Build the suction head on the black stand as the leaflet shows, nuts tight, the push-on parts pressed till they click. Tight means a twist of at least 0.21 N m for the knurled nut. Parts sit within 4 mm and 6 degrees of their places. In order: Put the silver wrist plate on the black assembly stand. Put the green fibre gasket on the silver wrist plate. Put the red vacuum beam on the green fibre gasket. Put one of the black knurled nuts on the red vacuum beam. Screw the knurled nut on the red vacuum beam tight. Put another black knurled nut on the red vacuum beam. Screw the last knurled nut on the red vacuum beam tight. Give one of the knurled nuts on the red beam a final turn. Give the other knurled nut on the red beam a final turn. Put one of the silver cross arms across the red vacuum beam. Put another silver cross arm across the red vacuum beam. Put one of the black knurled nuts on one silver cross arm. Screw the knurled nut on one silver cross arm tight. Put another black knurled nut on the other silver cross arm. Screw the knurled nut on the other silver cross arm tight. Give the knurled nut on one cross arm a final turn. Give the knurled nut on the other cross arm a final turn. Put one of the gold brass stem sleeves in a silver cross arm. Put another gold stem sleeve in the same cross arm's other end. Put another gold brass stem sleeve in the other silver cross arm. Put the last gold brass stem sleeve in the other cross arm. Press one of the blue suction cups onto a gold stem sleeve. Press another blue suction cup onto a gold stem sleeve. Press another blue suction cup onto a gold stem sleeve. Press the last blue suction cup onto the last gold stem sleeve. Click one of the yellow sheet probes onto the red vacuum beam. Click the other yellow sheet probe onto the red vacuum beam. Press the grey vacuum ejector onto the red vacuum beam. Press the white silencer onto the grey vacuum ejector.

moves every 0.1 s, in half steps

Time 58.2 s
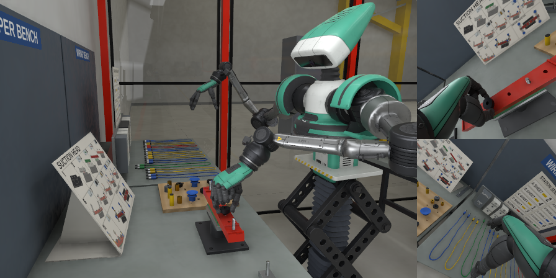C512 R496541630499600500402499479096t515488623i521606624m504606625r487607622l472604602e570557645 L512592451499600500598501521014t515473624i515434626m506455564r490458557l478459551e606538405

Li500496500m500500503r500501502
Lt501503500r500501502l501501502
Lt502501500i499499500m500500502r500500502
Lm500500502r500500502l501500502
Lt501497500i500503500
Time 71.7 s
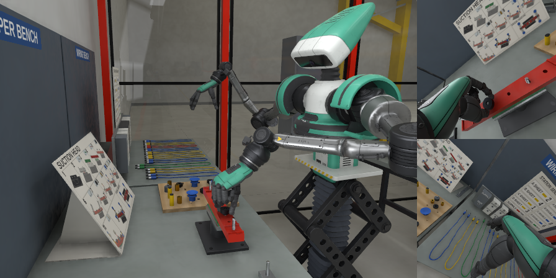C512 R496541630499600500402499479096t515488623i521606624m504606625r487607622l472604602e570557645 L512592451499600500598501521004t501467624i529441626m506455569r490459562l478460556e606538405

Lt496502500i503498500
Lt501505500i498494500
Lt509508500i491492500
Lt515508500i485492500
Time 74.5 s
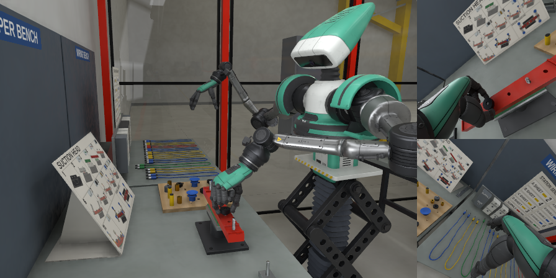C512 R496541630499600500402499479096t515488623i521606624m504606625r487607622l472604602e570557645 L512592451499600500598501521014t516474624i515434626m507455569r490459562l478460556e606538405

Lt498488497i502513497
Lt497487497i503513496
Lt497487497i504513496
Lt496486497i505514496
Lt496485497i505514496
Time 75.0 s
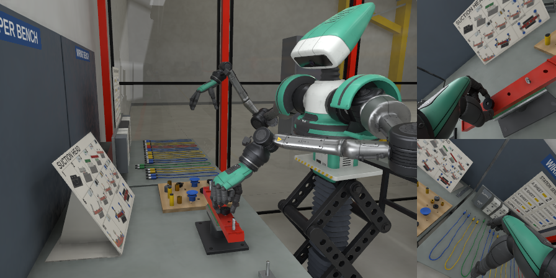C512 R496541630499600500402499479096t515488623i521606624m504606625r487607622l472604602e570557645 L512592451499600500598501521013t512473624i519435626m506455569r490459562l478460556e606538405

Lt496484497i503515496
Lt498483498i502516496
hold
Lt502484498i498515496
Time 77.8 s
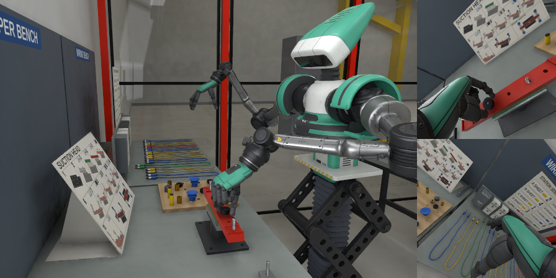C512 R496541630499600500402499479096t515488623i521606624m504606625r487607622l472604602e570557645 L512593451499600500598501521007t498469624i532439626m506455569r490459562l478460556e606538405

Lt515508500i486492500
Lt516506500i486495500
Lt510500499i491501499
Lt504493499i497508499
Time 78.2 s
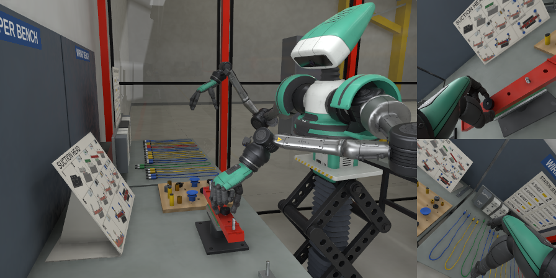C512 R496541630499600500402499479096t515488623i521606624m504606625r487607622l472604602e570557645 L512593451499600500598501521018t515476624i515432626m506455569r490459562l478460556e606538405

Lt501487498i501513498
Lt498488498i502514497
hold
Lt497489497i503513496
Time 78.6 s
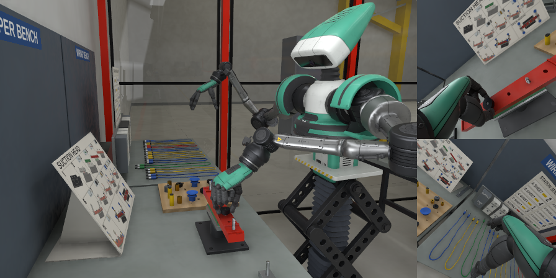C512 R496541630499600500402499479096t515488623i521606624m504606625r487607622l472604602e570557645 L512593451499600500598501521012t515472624i515435626m507455569r490459562l478460556e606538405

Lt496488497i504513496
Lt496487497i505513496
Lt496486497i505514496
Lt497485498i504514497
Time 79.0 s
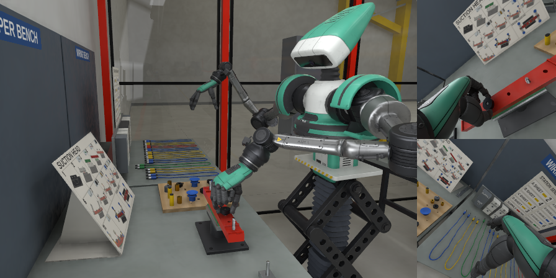C512 R496541630499600500402499479096t515488623i521606624m504606625r487607622l472604602e570557645 L512593451499600500598501521011t509471624i521436626m506455569r490459562l478460556e606538405

Lt498484498i502515496
Lt500484498i500515496
Lt496496500i503504500
Lt496499500i504501500
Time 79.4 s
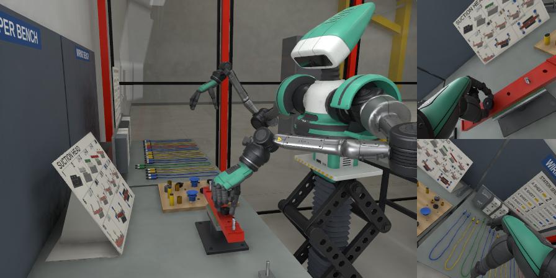C512 R496541630499600500402499479096t515488623i521606624m504606625r487607622l472604602e570557645 L512592451499600500598501521004t501467624i529440626m506455569r490459562l478460556e606538405

Lt496501500i505499500
Lt499503500i502497500
Lt505507500i495493500
Lt513508500i488492500
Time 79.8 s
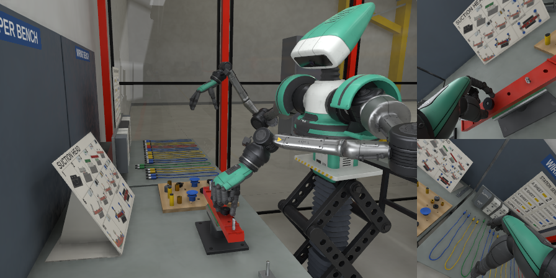C512 R496541630499600500402499479096t515488623i521606624m504606625r487607622l472604602e570557645 L512593451499600500598501521009t500470624i531437626m506455569r490459562l478460556e606538405

Lt516507500i484494500
Lt513503499i489498499
Lt506496499i495505499
Lt502489498i500512498
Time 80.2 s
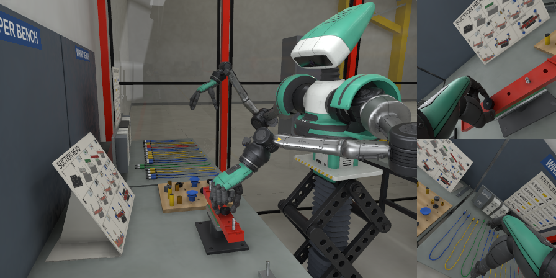C512 R496541630499600500402499479096t515488623i521606624m504606625r487607622l472604602e570557645 L512593451499600500598501521016t516475624i515433626m506455569r490459562l478460556e606538405

Lt501486497i502514497
Lt498488498i502513497
Lt497488498
Lt496488497i503513496
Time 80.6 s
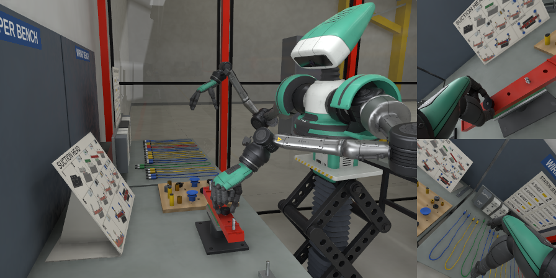C512 R496541630499600500402499479096t515488623i521606624m504606625r487607622l472604602e570557645 L512592451499600500598501521012t515472624i516435626m506455569r490459562l478460556e606538405

Lt496487497i505514496
Lt495486497i505514496
Lt496485497i504515496
Lt498484497i503515496
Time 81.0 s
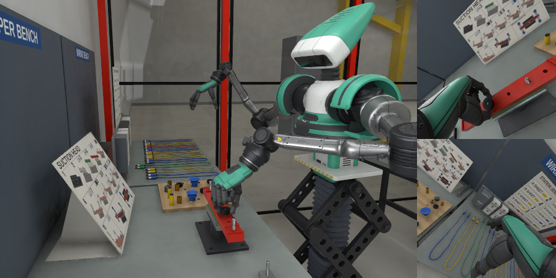C512 R496541630499600500402499479096t515488623i521606624m504606625r487607622l472604602e570557645 L512593451499600500598501521010t507471624i523437626m506455569r490459562l478460556e606538405

Lt500484498i501515496
Lt502484498i499515496
Lt496497500i502502500
Lt495500500i504499500
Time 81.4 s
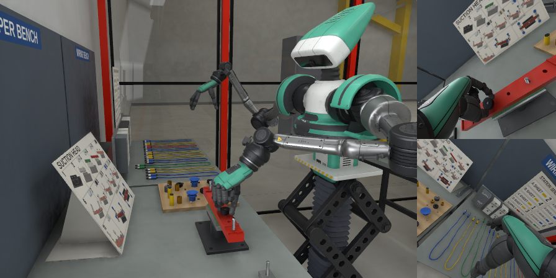C512 R496541630499600500402499479096t515488623i521606624m504606625r487607622l472604602e570557645 L512592451499600500598501521004t500468624i530441626m506455569r490459562l478460556e606538405

Lt497502500i503497500
Lt502505500i498494500
Lt510508500i491492500
Lt515508500i485493500
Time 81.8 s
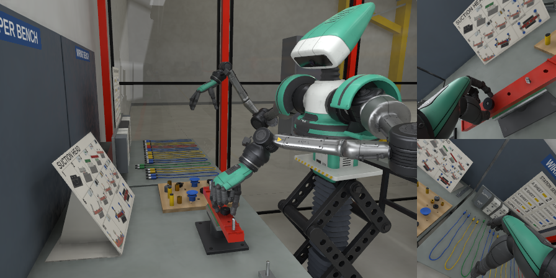C512 R496541630499600500402499479096t515488623i521606624m504606625r487607622l472604602e570557645 L512593451499600500598501521012t502472624i528435626m506455569r490459562l478460556e606538405

Lt514505500i486496500
Lt509499499i492502499
Lt504491498i498509498
L500500500t501486497i501514497
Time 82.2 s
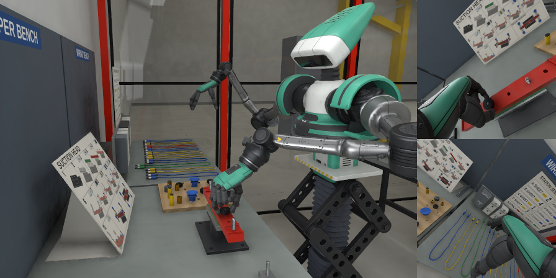C512 R496541630499600500402499479096t515488623i521606624m504606625r487607622l472604602e570557645 L512593451499600500598501521014t516473624i515434625m507455569r490459562l478460556e606538405

Lt498487497i502514497
hold
Lt497488498i504514497
Lt496487497
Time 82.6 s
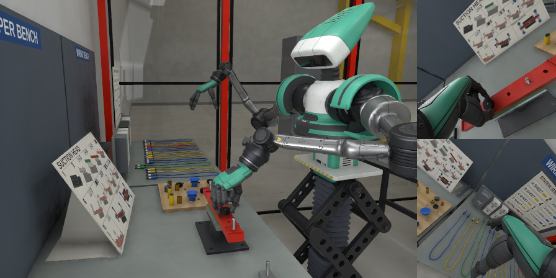C512 R496541630499600500402499479096t515488623i521606624m504606625r487607622l472604602e570557645 L512593451499600500598501521013t513473624i517435626m507455569r490459562l478460556e606538405

Lt496486497i505514496
Lt497485497i505515496
Lt498484498i504515496
Lt499484498i501515496
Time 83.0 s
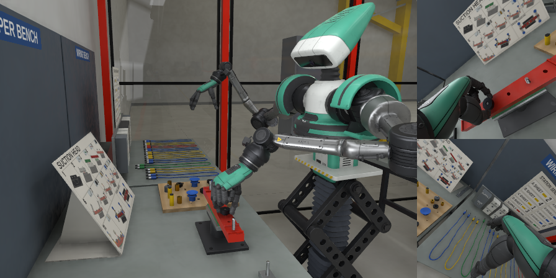C512 R496541630499600500402499479096t515488623i521606624m504606625r487607622l472604602e570557645 L512593451499600500598501521007t504469624i526439626m506455569r490459562l478460556e606538405

Li499514496
Lt497497500i502503500
Lt497501500i504500500
Lt496502500i504498500
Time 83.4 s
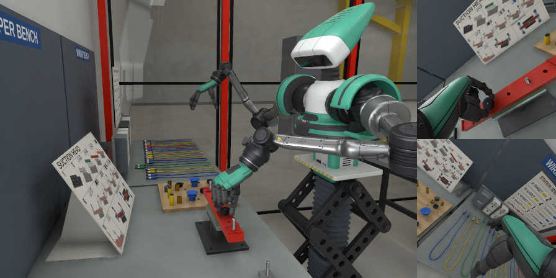C512 R496541630499600500402499479096t515488623i521606624m504606625r487607622l472604602e570557645 L512593451499600500598501521005t499468624i531441626m506455569r490459562l478460556e606538405

Lt499504500i501496500
Lt506507500i494493500
Lt514508500i487492500
Lt516506500i484494500
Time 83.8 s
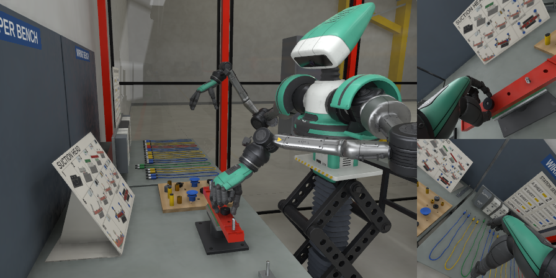C512 R496541630499600500402499479096t515488623i521606624m504606625r487607622l472604602e570557645 L512593451499600500598501521016t509475624i522432626m506455569r490459562l478460556e606538405

Lt511501500i489499500
Lt505494499i496507499
Lt502488498i501513498
Lt501487497i502514497
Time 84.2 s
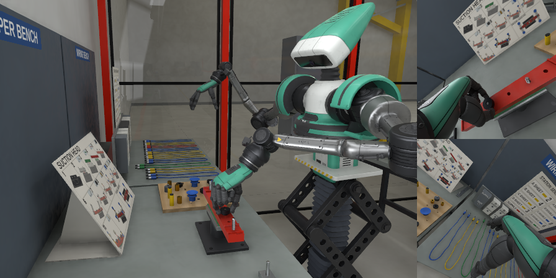C512 R496541630499600500402499479096t515488623i521606624m504606625r487607622l472604602e570557645 L512593451499600500598501521012t516472624i515435626m507455569r490459562l478460556e606538405

Lt498489498i502513497
Lt497489497i503513496
Lt496488497i504513496
Lt496487497i505513496
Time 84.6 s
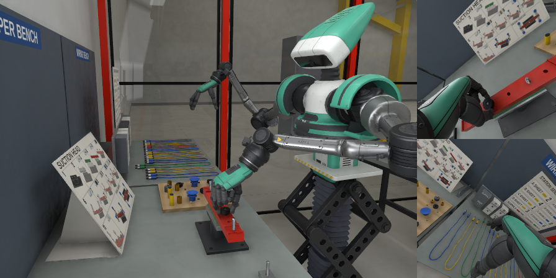C512 R496541630499600500402499479096t515488623i521606624m504606625r487607622l472604602e570557645 L512593451499600500598501521012t512472624i518436626m506455569r490459562l478460556e606538405

Lt496486497i505514496
Lt497485497i504514496
Lt498484498i502515496
Li500515496
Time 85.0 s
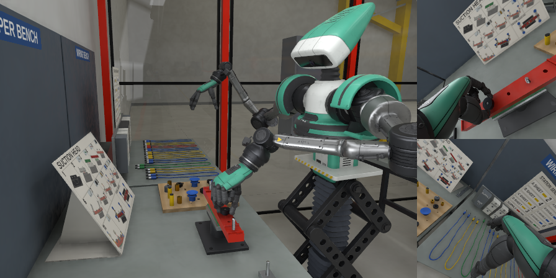C512 R496541630499600500402499479096t515488623i521606624m504606625r487607622l472604602e570557645 L512593451499600500598501521006t503468624i527440626m506455569r490459562l478460556e606538405

Lt502485498
Lt497499500i503501500
Lt495502500i504498500
Lt497503500i503497500
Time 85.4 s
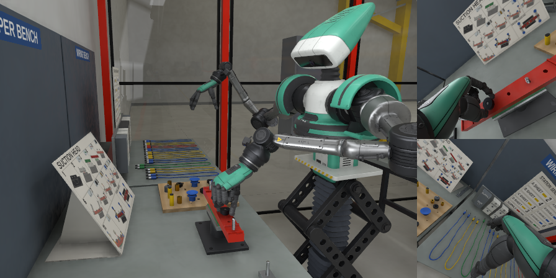C512 R496541630499600500402499479096t515488623i521606624m504606625r487607622l472604602e570557645 L512593451499600500598501521005t498468624i531440626m506455569r490459562l478460556e606538405

Lt503506500i497494500
Lt511508500i489492500
Lt516508500i485493500
Lt514504500i488497500
